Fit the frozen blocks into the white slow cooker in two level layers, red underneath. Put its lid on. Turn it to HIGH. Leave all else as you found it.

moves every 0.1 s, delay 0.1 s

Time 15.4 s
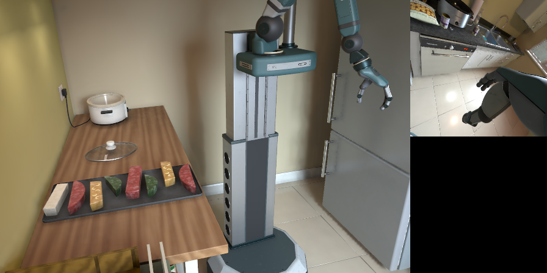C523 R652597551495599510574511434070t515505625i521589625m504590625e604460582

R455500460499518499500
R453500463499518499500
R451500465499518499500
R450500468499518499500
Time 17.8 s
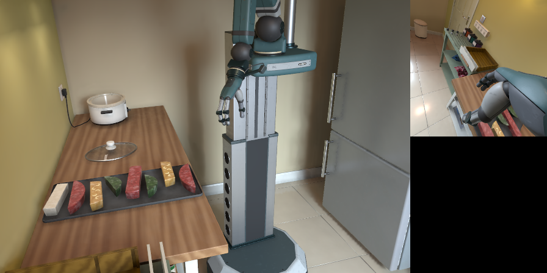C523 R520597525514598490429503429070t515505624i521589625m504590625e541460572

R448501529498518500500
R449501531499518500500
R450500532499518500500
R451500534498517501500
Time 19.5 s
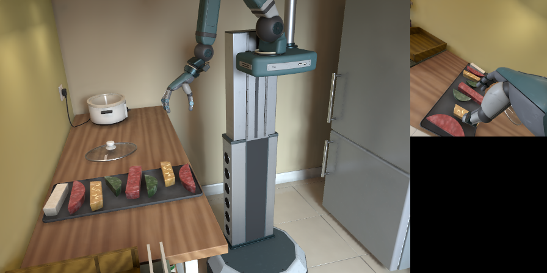C523 R472597557504597478402500482070t515505625i521589625m504590625e520463589

R501517500e502517501
R501520500e500520500
R500524500e497523498
R499525500e496524498
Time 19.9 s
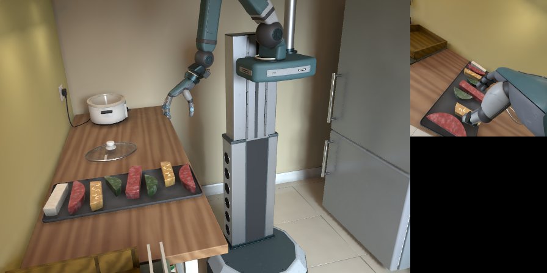C523 R473605557504597478402500482070t515505625i521589625m504590625e520470589

R500524500e497523499
R500522500e499521499
R500519500e501520500
R500519500e501520501
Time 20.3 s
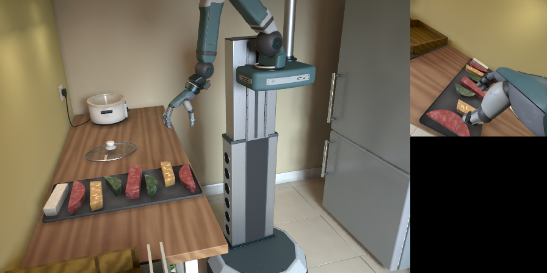C523 R473615557504597478402500482070t515505625i521589625m504590625e519480588

R500521500e500521500
R500521500e500521500
R500520500e500521500
R500519500e501520500
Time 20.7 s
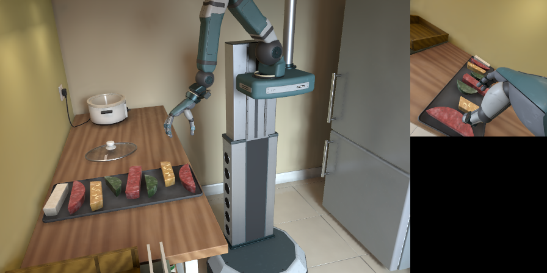C523 R473623557504597478402500482070t515505624i521589625m504590625e519489588

R500521500e500521500
R500522500e500522500
R500522500e500522500
R500521500e500521500
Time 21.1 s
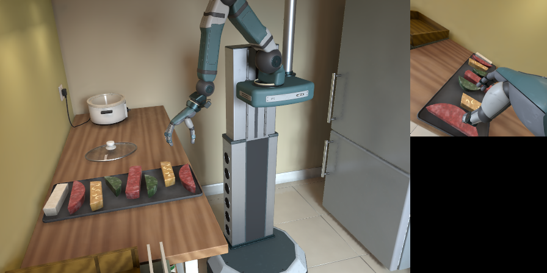C523 R472633557504597478402500482070t515505625i521589625m504590625e519498588

R500520501e500520500
R500518500e501519501
R500519500e501519500
R500520500e500520500
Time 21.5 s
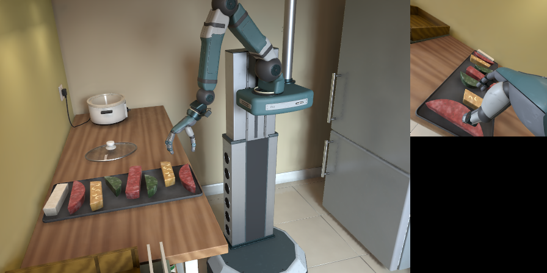C523 R472642557504597478402500482070t515505624i521589625m504590625e519507588

R500520500e500520500
R500520500e500520500
R500520500e500520500
R500517500e502518501
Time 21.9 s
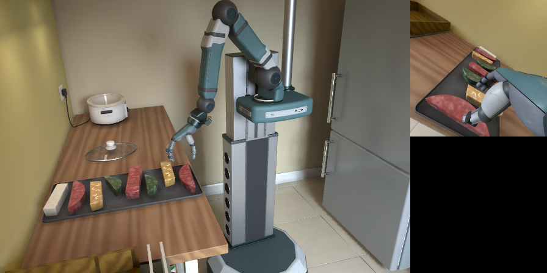C523 R472651557504597478402500482070t515505624i521589625m504590625e519515588

R500513500e506515503
R501508501e505509503
hold
hold
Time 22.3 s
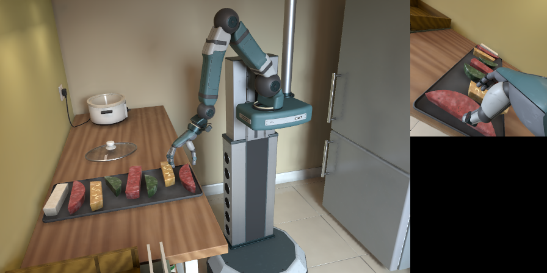C523 R473657557504597478402500482070t515505624i521589625m504590625e521522589

hold
hold
hold
hold
Rt500498500i499503500m500493498
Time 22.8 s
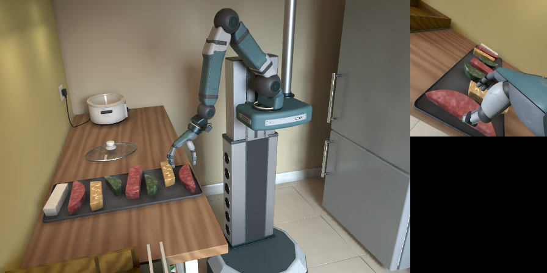C523 R473657557504597478402500482070t515505624i521589625m504590625e521522589

Rt500492500i497509500m500474489
Rt500487499i495513499m501461470
Rt500486498i495512498m502463459
Ri497508498m502479465
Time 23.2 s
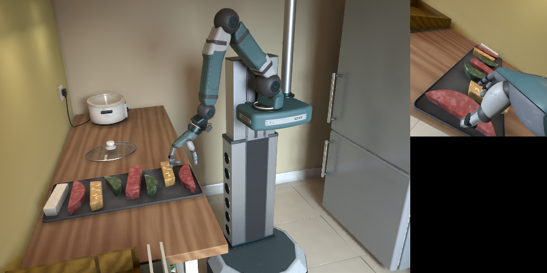C523 R473657557504597478402500482068t515495624i517600625m504556606e521522589

hold
Rm500497492
Rm500500494
hold
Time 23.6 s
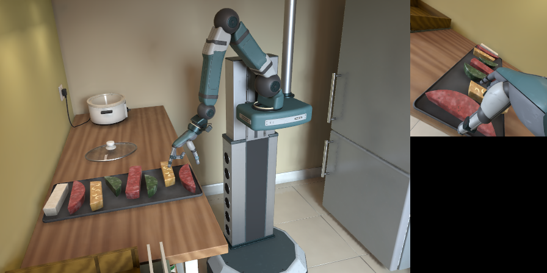C523 R473657557504597478402500482071t515488623i515606623m506543578e521522589

hold
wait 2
R500502499t500510502i500490502
R501503499t500518502i500482502
R501505499t500517501i500483501
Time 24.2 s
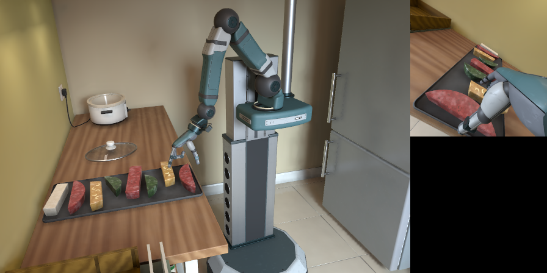C523 R473657557504597478402500482069t515490623i515604624m506544574e520522589

R502506499t500513500i500488500
R503506498t500506500i500494500m500500499
R503506498500499500500t500503500i500498500m501500500
R502506498t500501500i500499500m500500501
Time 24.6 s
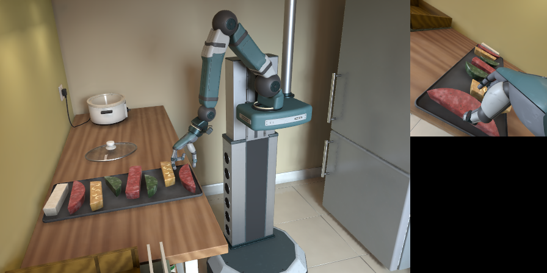C523 R473659557504597477402500482042t515508624i515586625m506544574e519523587

R502506498m500500501
R502506499
R502506499
R502507498500500500500
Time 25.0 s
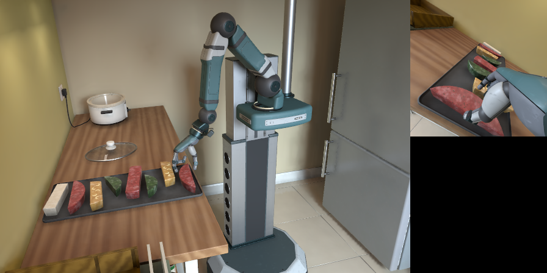C523 R474662556505597478402500481040t515509624i516585625m506544575e517525586

R502509498
R502510499500500500500
R503509500
R505507501
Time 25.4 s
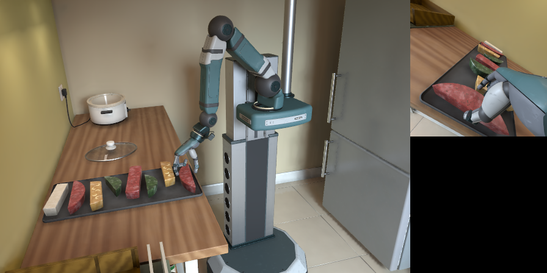C523 R475665555505597477402500481040t515509624i516585625m506544575e514528584

R506505501500499500500
R505505501
R504506501
R502506500
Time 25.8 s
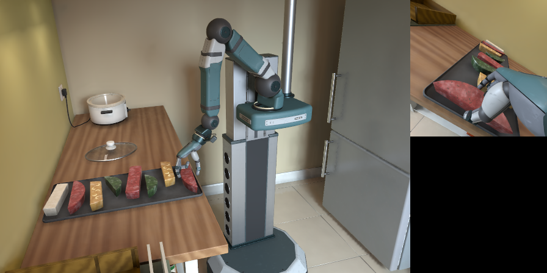C523 R477668556505597477402500480040t515509624i516585625m506544575e513530583

R501505500
R501503500
hold
hold
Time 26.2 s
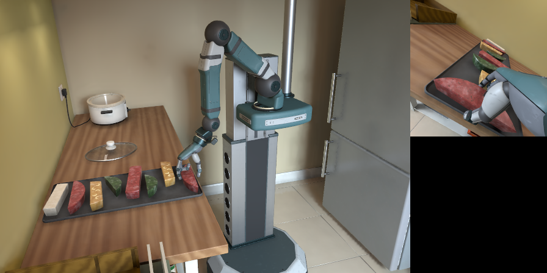C523 R478670556505597477402500480040t515509624i516585625m506544575e511532582

Rt500505500i499495500
hold
Ri500499500
Rt500504500i500502500
hold
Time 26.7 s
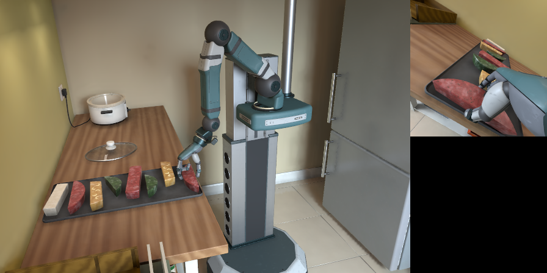C523 R478670556505597477402500480034t515514624i515582625m506544575e511532582

Rt500503500
Rt500503500
Rt500504500
hold
Rt500503500
Rt500503500
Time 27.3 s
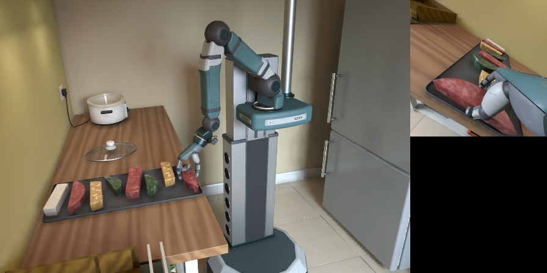C523 R478670556505597477402500480031t515518624i515584625m506544575e511532582

Rt500503500
Ri500495500m500500499
Rt501512498i501485499m500500497
Rt502522494i503476496
Rt502525493i503475496m500500497
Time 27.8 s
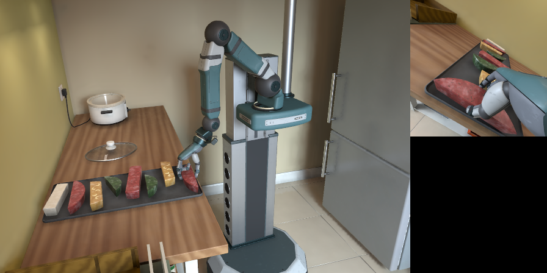C523 R478670556505597477402500480027t515521624i515581625m506544573e511532582

Rt502527492i503474495m500500497
Ri502473495m500500497
Rm500500497
Rm500500497
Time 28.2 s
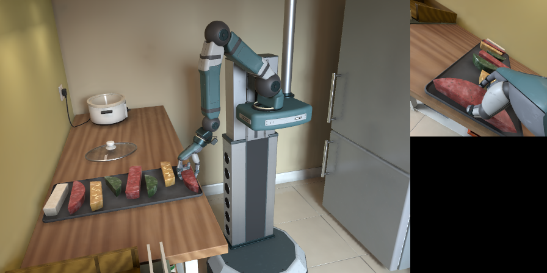C523 R478670556505597477402500480025t515522624i516581625m506544569e511532582

hold
Rm500500497
R500498500
R500492501m500500497
R500483501
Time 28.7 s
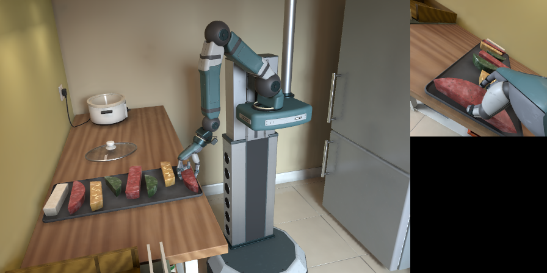C523 R478670555505597477402500480025t515522624i515581625m506544566e511532582

R500470500
R498460495501498501500m500501499
R492458482503493502500
R486462470505489502500
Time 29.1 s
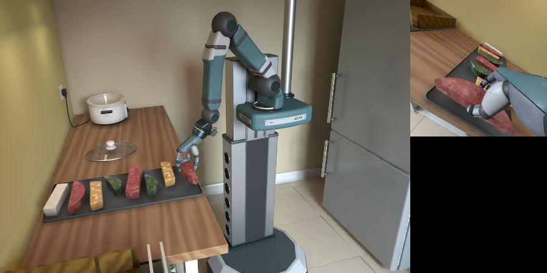C523 R477659555505597478402500479025t515522624i515581625m506544564e520523586

R482467461506486503500
R480470456507484503500
R480471455507484503500
R481472457506486504500
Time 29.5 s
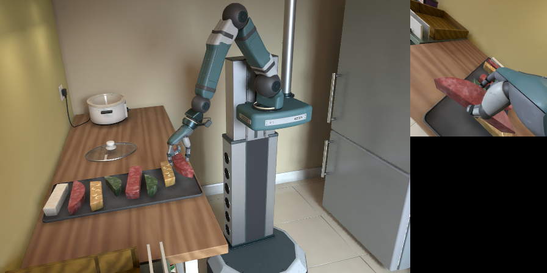C523 R470645540505599488409500460026t515522624i515581625m506545563e529517587

R484475461505487504500
R487479467504489503500
R491485477503493502500
R495491487501496501500
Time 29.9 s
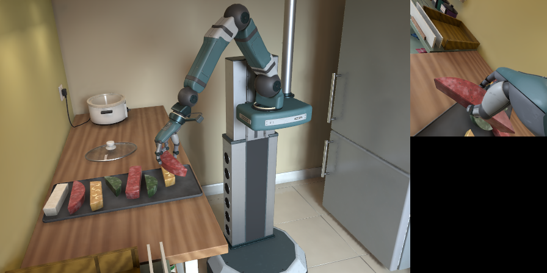C523 R461634525502600497418500442026t515522624i515581625m506545563e530518584

R498495494
hold
hold
R500499501
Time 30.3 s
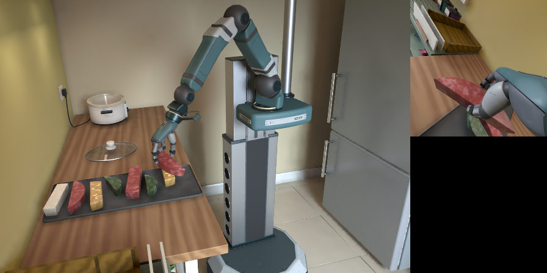C523 R460632521502600498420500440026t515522624i515581625m506545563e530519582

hold
hold
Rt503525492
hold
hold
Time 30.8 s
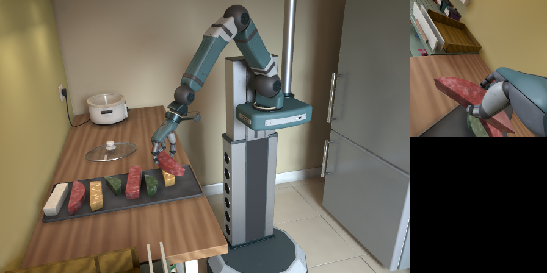C523 R460632521501600498420500440026t515522624i515581625m506545563e530519582

B499500500
B492500500
B482500500
R499498503500500500500 B470500501
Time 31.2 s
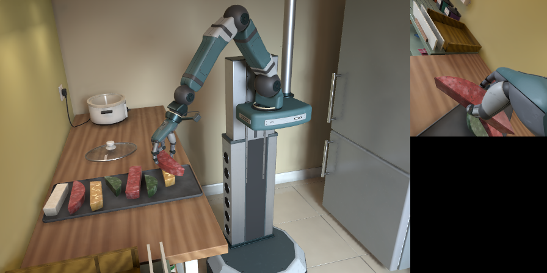C523 R459632522501600498420500440026t516522624i515581625m506545563e529519584

B459500501
B450500501
B443500501
B438500501
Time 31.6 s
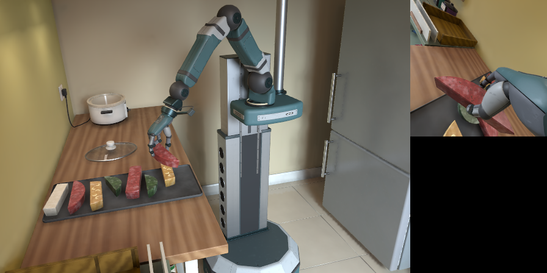C523 R453632540501600498420500440026t516522624i515581625m506545563e524519599

B434500501
B433500501
B435500501
B439500501
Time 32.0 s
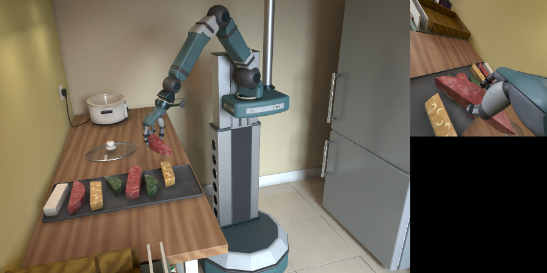C523 R443632567502600498420500439026t516522624i515581625m506545563e514519625

B443500501
B450500501
B459500501
B469500501
